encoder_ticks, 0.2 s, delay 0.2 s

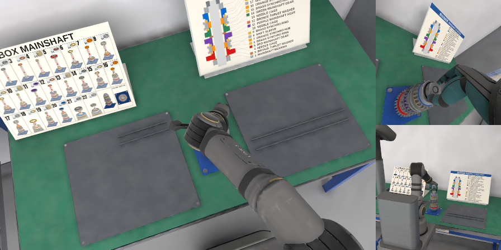R joints 4 5 18 113 -45 51 87, 480 16 198, 1 0 -100, 69 -73 0, 16, tips 13 20 104, 12 59 105, 5 38 52. Torso joints 508. Base. Camera 151 165 983, 41 -9 -91, -31 -95 -5
2088,2106,2254,3334,1539,2629,3033,16,13,20,104,12,59,105,5,38,52,508,0,0,2048

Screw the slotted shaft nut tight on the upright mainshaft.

2045,2187,2253,3239,1534,2807,3222,1,15,48,93,18,30,93,5,38,52,508,0,0,2048
